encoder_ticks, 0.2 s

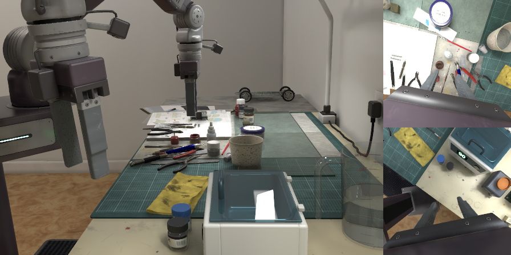R joints -41 37 80 4 60 -56, 400 112 170, -2 9 -100, 100 9 -1, 60. L joints 95 43 85 1 53 -51, 33 612 113, 0 -1 -100, 70 -71 1, 50. Torso joints 566. Camera 891 -99 345, -75 62 -25, 64 76 -4
1586,2470,2957,2097,2734,1407,60,3130,2533,3019,2056,2651,1471,50,566

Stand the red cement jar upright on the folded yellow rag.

1586,2471,2956,2096,2735,1407,60,3151,2598,2950,2050,2649,1453,50,566
